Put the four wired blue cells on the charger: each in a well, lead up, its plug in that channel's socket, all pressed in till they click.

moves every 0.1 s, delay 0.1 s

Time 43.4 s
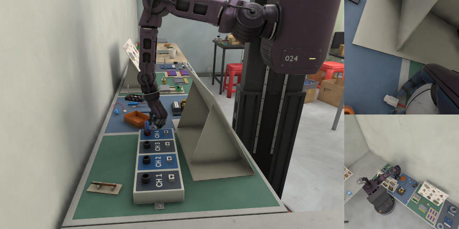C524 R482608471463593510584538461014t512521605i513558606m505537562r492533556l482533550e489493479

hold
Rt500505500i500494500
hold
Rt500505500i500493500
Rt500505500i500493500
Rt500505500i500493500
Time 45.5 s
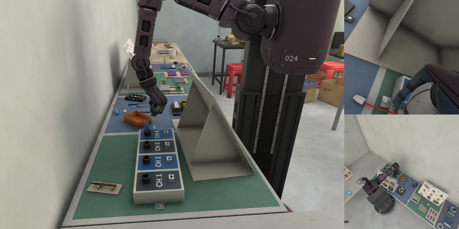C524 R484590462472596506592529474000t511534603i515541604m506537554r492535548l482535543e492479474

Rt502501499m500500502r500500501l501499502
Rm500500503r500500502
Rt501503499
Rm500500502l500500501
hold
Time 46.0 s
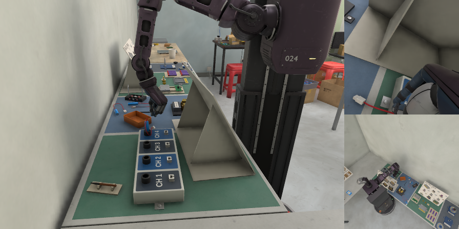C524 R484590462472596506592529474000t511532604i514541605m506537556r492535550l482534545e492479474

R502497500501505500500t501501500i500500499r500500501l500500501
R503493502502512499500t501495500i499507501m500499503r500499502l500500501
R504491505504520498500t501490501i499515501m500500504r500499504l500500501
R504492506506527498500t501489501i499516501m500500505r500499504l500500501
R503495506507531499500i499511500m500500502r500499503l500500501
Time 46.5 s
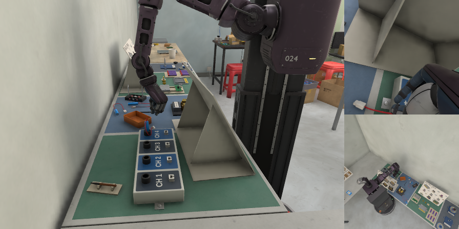C524 R485587464477596517584529454008t512524604i514554606m506537561r492534554l482534547e493476474

R503497505508533500500t500496500m500500501r500500502l500500501
R503499505509533502500t500499500i499501500l500500501
R502500504511533503500l500499503
R501501504511532505500
R500502503511533507500
